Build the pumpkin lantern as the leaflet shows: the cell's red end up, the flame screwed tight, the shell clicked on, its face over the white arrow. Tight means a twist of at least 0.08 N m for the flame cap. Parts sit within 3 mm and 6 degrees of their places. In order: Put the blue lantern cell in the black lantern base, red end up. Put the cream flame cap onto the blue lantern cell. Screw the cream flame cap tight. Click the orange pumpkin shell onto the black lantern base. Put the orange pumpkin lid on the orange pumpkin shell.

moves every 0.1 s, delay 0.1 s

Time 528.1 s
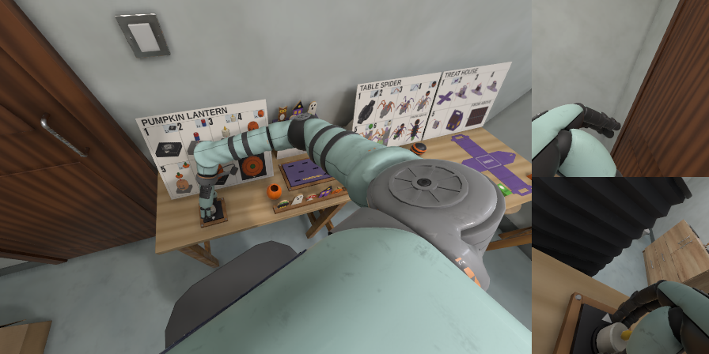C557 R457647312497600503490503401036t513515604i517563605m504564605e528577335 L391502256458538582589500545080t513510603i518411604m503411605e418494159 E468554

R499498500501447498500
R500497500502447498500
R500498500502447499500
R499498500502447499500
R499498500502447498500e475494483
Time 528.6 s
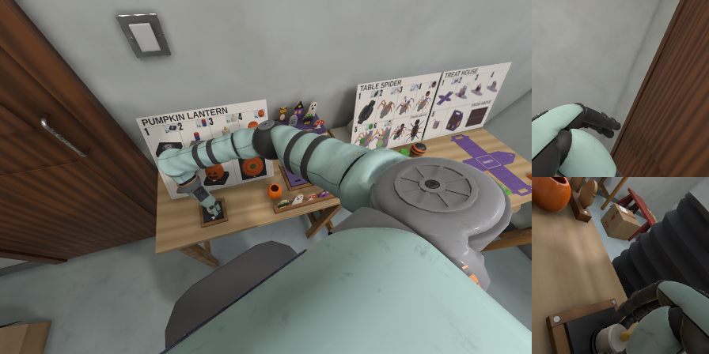C557 R457647313497600502578504438036t513515604i517563605m504564605e506575326 L391502256458538582589500545080t513510603i518411604m503411605e418494160 E468554

R500498500502446498500
R499498499502447498500e489496492
R499498499502447499500
R499498499502447499500
R500499498502448499500
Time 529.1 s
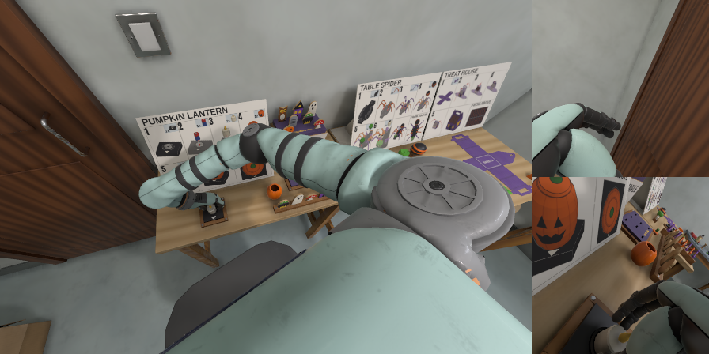C557 R456646314497600502594502534036t513515604i517563605m504564605e499573321 L391502256458538582589499545080t513510603i518411604m503411605e418494160 E468554

R500499498502448499500
R500499499502448499500
R500499499502452499500
R501499498501471499500
hold
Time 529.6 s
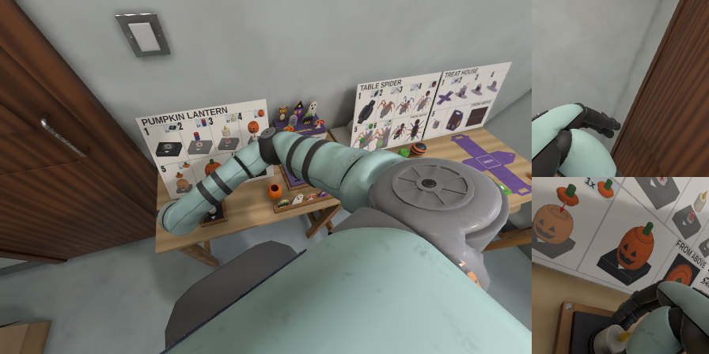C557 R455646313498600503529498596036t513515604i517563605m504564605e508580325 L391502256458538582589500545080t513510603i518411604m503411605e418494160 E468554

R501499499500499500500
hold
R501498500t500502500i500499500m500498500
R502497500t500506500i500497500
R504496499t500502500i500499500
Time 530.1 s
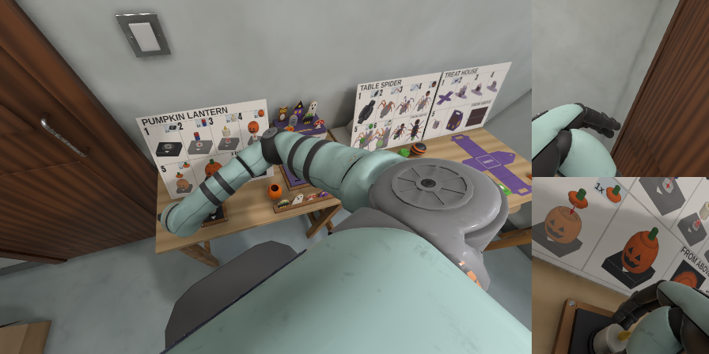C557 R455646313498600503525498597035t513516604i517563605m504563605e510580326 L391502256458538582589499545080t513510603i518411604m503411605e418494160 E468554

Rt500507499i500496500m500498500
Rt500499500i500501500m499500500
Rt500501500i500499500m500498500
Rt500498500i500496500m500495500
Rt500499500i500496500
Ri500496500m500495500
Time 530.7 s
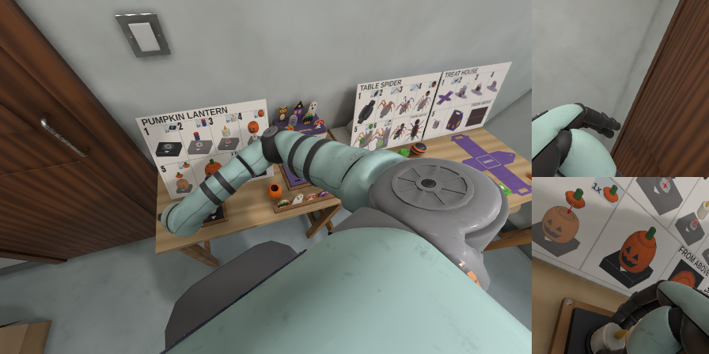C557 R456645312498600503526498597028t513519604i517559605m504559605e510580326 L391502256458538582589500545080t513510603i518411604m503411605e418494160 E468554

Ri500496500m500495500
Ri500496500m500495500
Rt500505499i500498499m500499499
Rt501514497i500494498m500498498
Rt502521494i500489496m500495497
Rt502521494i500488496m500493497
R501499500500503501500t501514497i499491497m500494498
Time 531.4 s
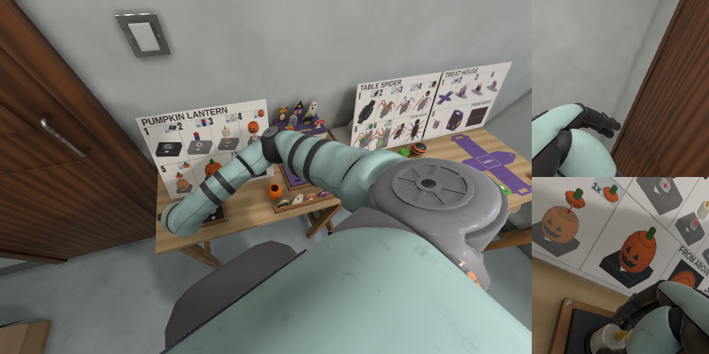C557 R456645312498600503526498597023t513520604i518555605m503555605e510580326 L391502256458538582589500545080t513510603i518411604m503411605e418494160 E468554

R501499500499522501500t501513497
R501499500499542501500i499491498
R501499499499551501500t501515496
R501498499499552501500t501517495i500489497m501494498
R501498499499552502500t502519495i499488496m501493498
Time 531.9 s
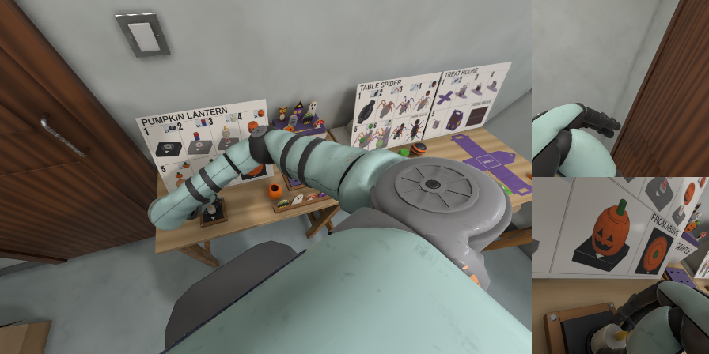C557 R456646313497600503571500570022t513520604i518555605m503555605e502576323 L391502256458538582589500545080t513510603i518411604m503411605e418494160 E468554

R502499499499552502500t502520494i499487495
R502499500498553502500m500492497
R501499500498553502500
R500499499498552502500
R500499499498552502500
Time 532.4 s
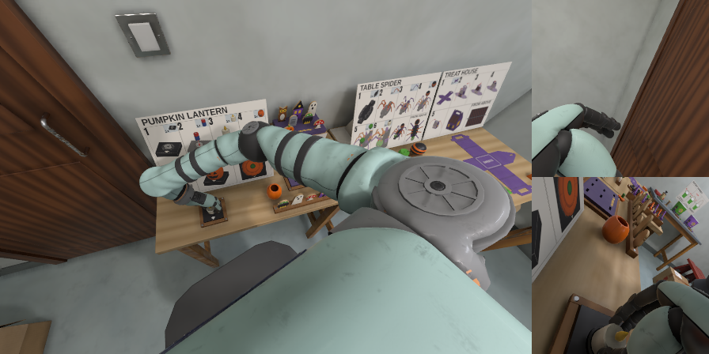C557 R456646312498600503597503477022t512521604i518555605m503555605e499572322 L391502256458538582589500545080t513510603i518411604m503411605e418494160 E468554

R501499500498552502500
R501500500498552502500
R500500500499552502500
R501499500499552502500e541504519
R501499501498552502500
